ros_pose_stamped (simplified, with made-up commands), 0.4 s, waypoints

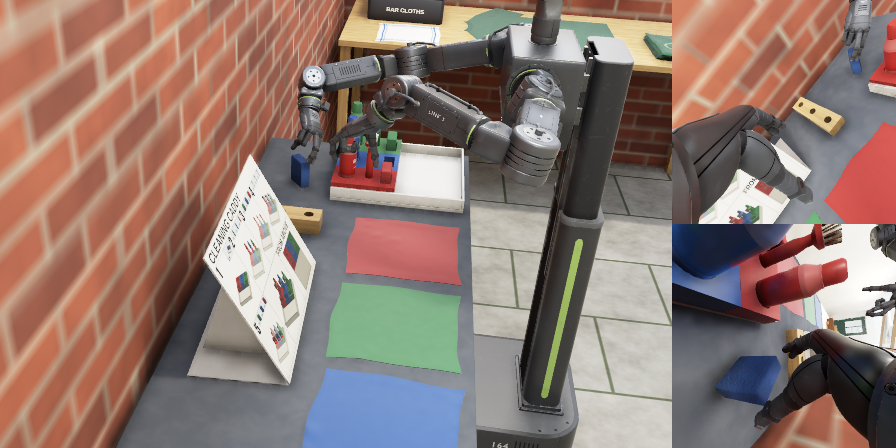R 630 5 90, 39 32 -86, -63 78 1, 81, tips 12 -8 104, 20 87 105, 6 86 105, -9 34 55, -18 33 50. L 450 347 252, 0 0 -100, -97 24 0, 81, tips 12 8 104, 20 -86 105, 5 -86 106, -9 -34 56, -18 -33 50. Base. Camera 292 1920 996, 11 -86 -50, -99 -15 4
right_pose: {position: {x: 0.6304, y: 0.0048, z: 0.0897}, orientation: {x: -0.323, y: 0.910, z: 0.090, w: 0.244}}
right_gripper: {position: 0.0806}
right_thumb: {thumb_x: 0.0124, thumb_y: -0.0081, thumb_z: 0.1040}
right_index: {index_x: 0.0199, index_y: 0.0867, index_z: 0.1051}
right_middle: {middle_x: 0.0059, middle_y: 0.0862, middle_z: 0.1050}
right_ring: {ring_x: -0.0085, ring_y: 0.0336, ring_z: 0.0550}
right_little: {little_x: -0.0180, little_y: 0.0325, little_z: 0.0499}
left_pose: {position: {x: 0.4499, y: 0.3467, z: 0.2516}, orientation: {x: 0.617, y: -0.787, z: -0.001, w: 0.002}}
left_gripper: {position: 0.0806}
left_thumb: {thumb_x: 0.0122, thumb_y: 0.0075, thumb_z: 0.1041}
left_index: {index_x: 0.0203, index_y: -0.0862, index_z: 0.1053}
left_middle: {middle_x: 0.0048, middle_y: -0.0861, middle_z: 0.1056}
left_ring: {ring_x: -0.0086, ring_y: -0.0340, ring_z: 0.0556}
left_little: {little_x: -0.0184, little_y: -0.0329, little_z: 0.0496}
base: {forward: 0.0000, left: 0.0000, turn_left: 0.000}

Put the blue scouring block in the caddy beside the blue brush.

right_pose: {position: {x: 0.6304, y: 0.0043, z: 0.0698}, orientation: {x: -0.321, y: 0.910, z: 0.090, w: 0.246}}
right_gripper: {position: 0.0804}
right_thumb: {thumb_x: 0.0128, thumb_y: -0.0078, thumb_z: 0.1037}
right_index: {index_x: 0.0199, index_y: 0.0864, index_z: 0.1050}
right_middle: {middle_x: 0.0058, middle_y: 0.0864, middle_z: 0.1050}
right_ring: {ring_x: -0.0086, ring_y: 0.0337, ring_z: 0.0551}
right_little: {little_x: -0.0178, little_y: 0.0325, little_z: 0.0500}
left_pose: {position: {x: 0.4498, y: 0.3465, z: 0.2517}, orientation: {x: 0.617, y: -0.787, z: -0.001, w: 0.001}}
left_gripper: {position: 0.0805}
left_thumb: {thumb_x: 0.0122, thumb_y: 0.0077, thumb_z: 0.1045}
left_index: {index_x: 0.0203, index_y: -0.0862, index_z: 0.1055}
left_middle: {middle_x: 0.0047, middle_y: -0.0869, middle_z: 0.1056}
left_ring: {ring_x: -0.0087, ring_y: -0.0333, ring_z: 0.0551}
left_little: {little_x: -0.0180, little_y: -0.0325, little_z: 0.0490}
base: {forward: 0.0001, left: -0.0001, turn_left: 0.000}
